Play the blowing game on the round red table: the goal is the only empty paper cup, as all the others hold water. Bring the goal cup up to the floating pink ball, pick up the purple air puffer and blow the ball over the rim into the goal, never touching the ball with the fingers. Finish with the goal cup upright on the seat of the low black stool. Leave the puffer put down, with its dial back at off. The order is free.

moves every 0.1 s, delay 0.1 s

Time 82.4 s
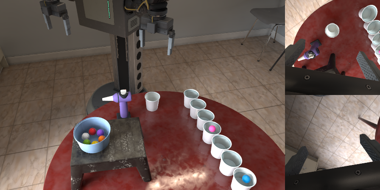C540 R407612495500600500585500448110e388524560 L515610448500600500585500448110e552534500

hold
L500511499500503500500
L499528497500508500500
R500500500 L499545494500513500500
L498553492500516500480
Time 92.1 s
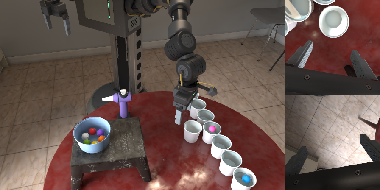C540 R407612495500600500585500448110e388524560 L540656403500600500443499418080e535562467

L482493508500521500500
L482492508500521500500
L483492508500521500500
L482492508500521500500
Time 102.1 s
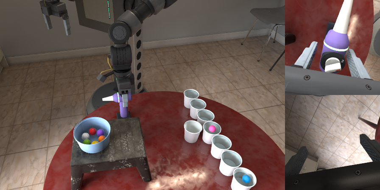C540 R407612495500600500585500448110e388524560 L483660429500600500479500598062e524559465

L500500500500500500460
L500500500500500500470
hold
hold
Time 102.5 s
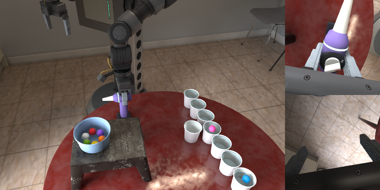C540 R407612495500600500585500448110e388524560 L483660429500600500479500598039e524559465

L501497500
L509486497498501500500
L521474494495501499500
L538471490491502498500
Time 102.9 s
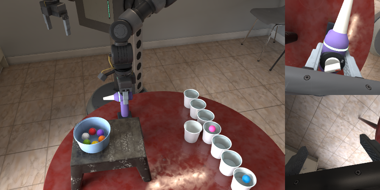C540 R407612494500600500585500448110e388524560 L485657428500600498479502598039e525558466

L550477487489503498500
L558483484487503498500e548499521
L558485483487503498500e549504522
L558485483487503497500e548508524
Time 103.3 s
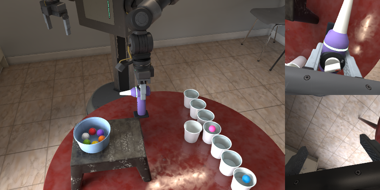C540 R407612495500600500585500448110e388523560 L508647421503598480484520597039e546555476

L558483483487503497500
L558483483486503497500
L559482483486503498500
L559484484486503498500
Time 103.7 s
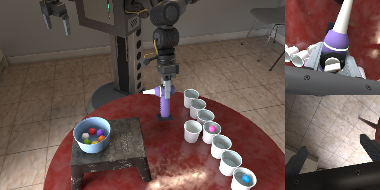C540 R407612495500600500585500448110e388524560 L531641415504593463489537592039e564560487

L559485483486503498500
L558488483486503498500e538530530
L558490483486503498500e531520531
L558494483486502498500e524511531
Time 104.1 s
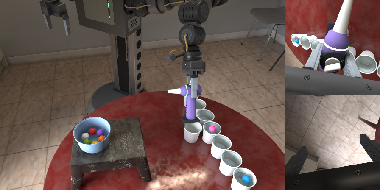C540 R407612495500600500585500448110e388524560 L554637408503584446494554584039e580571499

L559498483486502499500e519505530
L560505484486503499500e516506527
L560509484486503499500
L558514485486502499500
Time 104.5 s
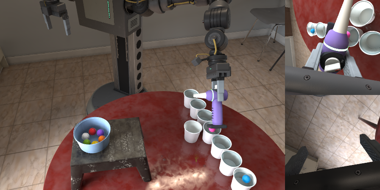C540 R407612495500600500585500448110e388524560 L574638402502575433497567575039e585573507

L556517485486502499500
L553523487487502499500
L552527487487503499500
L551531487488502500500
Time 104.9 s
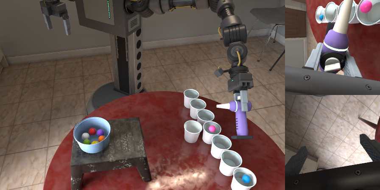C540 R407612495500600500585500448110e388524560 L598648395499560420500580560039e589582509

L550532488488502500500
L546529489489502500500
L539524491490502499500
L523513495
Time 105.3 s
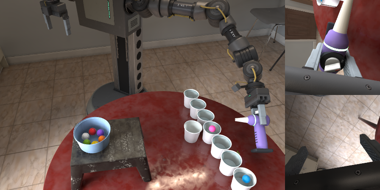C540 R407612495500600500585500448110e388524560 L614659391497549413501587549039e587594503

hold
hold
hold
hold
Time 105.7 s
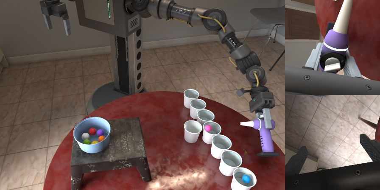C540 R407612495500600500585500448110e388524560 L618662390497547412502589547039e585602498

hold
L500499500499500500500
hold
hold
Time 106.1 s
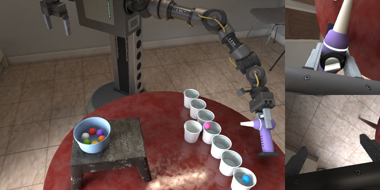C540 R407612495500600500585500448110e388524560 L618662390497546411502589546039e585602498

hold
hold
hold
hold
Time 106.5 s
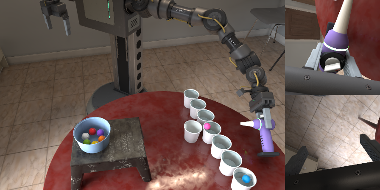C540 R407612495500600500585500448110e388524560 L618662390497546411502589546039e585602498

L493506500496500500500
L486512500492500501500
L481514501493500501500
L483507501495500500500
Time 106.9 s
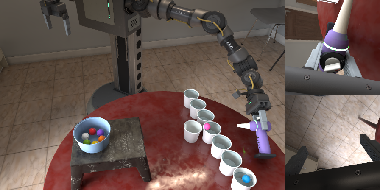C540 R407612495500600500585500448110e388524560 L613666390497540408501592540039e584605497

L483502501
L483499502498501500500
L484498501
L484499501
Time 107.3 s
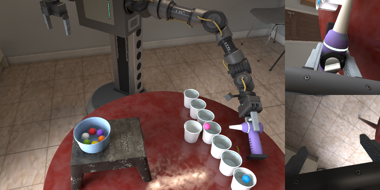C540 R407612495500600500585500448110e388524560 L608667390496537407502593537039e585603498

L484500501
L485499501
L490498501
hold
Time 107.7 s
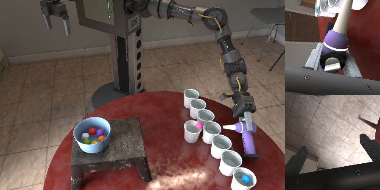C540 R407612495500600500585500448110e388524560 L602667391496537407502593537039e586600499

hold
hold
hold
hold
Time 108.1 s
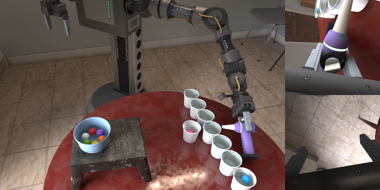C540 R407612495500600500585500448110e388524560 L601667391496537407502593537039e586600500

L499498501
hold
hold
hold
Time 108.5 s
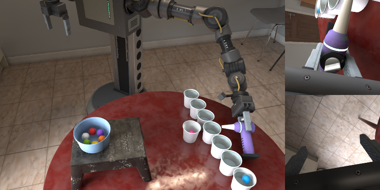C540 R407612495500600500585500448110e388524560 L601667391496537407502593537039e586600500

L513486500506499500500
L522473501511499500500
L513459505514498500500
L488458510514499500500e508466522
